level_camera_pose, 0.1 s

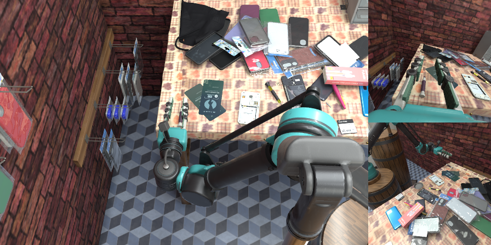R -90 1003 742, 10 5 99, 99 0 -10, 32. Camera 1116, -6 83 56, 100 7 0
R478751435510505599599500490032

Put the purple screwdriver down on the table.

done
